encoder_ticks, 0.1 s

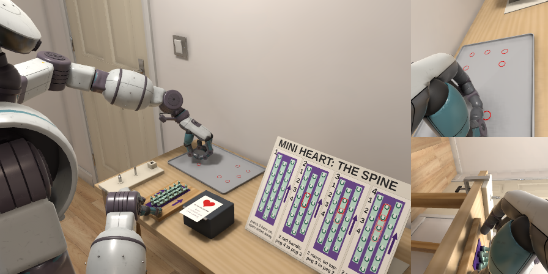R joints 25 14 -50 127 12 -53 -62, 463 191 29, 76 20 -62, -20 98 7, 43, tips 13 15 151, 21 103 153, 8 55 93. L joints 103 57 -104 78 123 -39 -45, 774 360 25, -8 -8 -99, -67 74 -1, 0, tips 23 -48 133, 28 -64 135, 9 -56 79. Torso joints 476. Camera 20 -893 832, 48 76 -44, 83 -55 -5
2333,2210,1475,3490,2189,1442,1340,43,13,15,151,21,103,153,8,55,93,3218,2700,864,2937,3445,1609,1530,0,23,-48,133,28,-64,135,9,-56,79,476

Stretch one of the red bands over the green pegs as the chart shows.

2340,2210,1473,3475,2197,1433,1338,28,24,19,152,27,96,154,9,55,93,3217,2698,866,2932,3448,1605,1527,0,24,-51,132,28,-62,134,9,-55,83,475
